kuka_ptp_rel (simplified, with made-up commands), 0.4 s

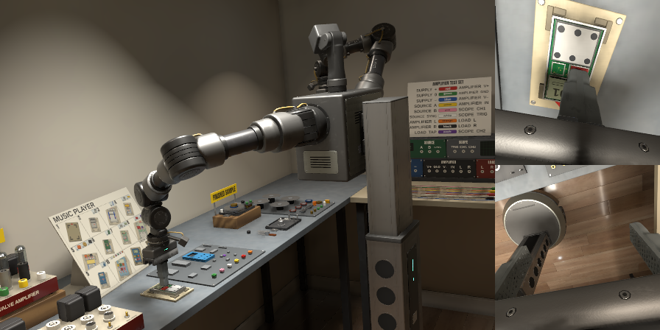R joints 9 135 5 129 -69 43 135, 306 -465 436, 0 0 -100, 0 -100 0, 110. L joints 83 68 -112 92 -61 -4 116, 431 533 38, 0 0 -100, -3 100 0, 0. Torso joints 792. Base. Camera -643 1603 623, 55 -82 -16, -83 -55 -9

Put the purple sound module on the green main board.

R: PTP_REL {A1 -0.25, A2 0.04, A3 0.10, A4 -0.11, A5 0.08, A6 -0.03, A7 0.04}
L: PTP_REL {A1 2.18, A2 -4.66, A3 -1.15, A4 8.61, A5 -1.64, A6 -3.34, A7 -5.80}
L: GRIP(21.0)
